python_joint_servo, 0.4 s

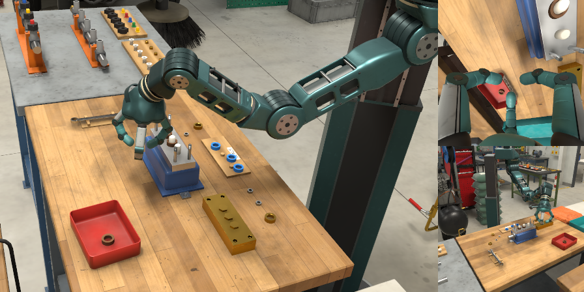R joints 63 54 72 -29 -90 -144, 302 -559 142, 0 -9 -100, 30 95 -9, 34, tips 0 -26 137, 22 13 137, -22 13 137. Torso joints 658. Base. Camera 1231 -281 807, -83 -9 -55, -17 98 9
arm.servo_j([1.096, 0.942, 1.258, -0.503, -1.566, -2.513])
arm.gripper.move(0.034)
arm.move_thumb(0.000, -0.026, 0.137)
arm.move_index(0.022, 0.013, 0.137)
arm.move_middle(-0.022, 0.013, 0.137)
torso.move(0.658)
base.move(0.000, 0.000, 0.000)

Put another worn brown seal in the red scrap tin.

arm.servo_j([1.228, 0.903, 1.355, -0.634, -1.788, -2.375])
arm.move_thumb(0.000, -0.025, 0.136)
arm.move_index(0.021, 0.013, 0.137)
arm.move_middle(-0.021, 0.013, 0.136)
